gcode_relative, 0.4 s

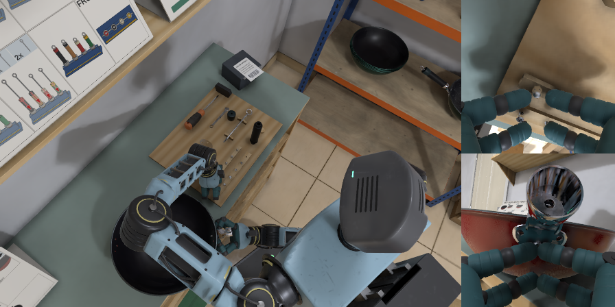R 286 181 51, 47 83 32, 83 -53 15, 0, tips 19 -8 109, 19 7 109, -19 6 110, -19 -7 114. L 424 62 16, -15 -15 -98, 74 -68 0, 11, tips 19 14 109, 19 -14 109, -19 -14 109, -19 14 109. Base. Camera 105 348 1090, 32 -34 -88, -60 -80 9

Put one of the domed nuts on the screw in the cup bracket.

T2 G91 G1 X0.0 Y0.0 Z0.0 A0.0 B0.0 C0.0 S0.0
T2 M100 (thumb) 0.0 -3.5 0.1
T2 M100 (index) 0.0 3.1 0.0
T2 M100 (middle) 0.0 6.0 0.0
T2 M100 (ring) 0.0 -6.1 0.0
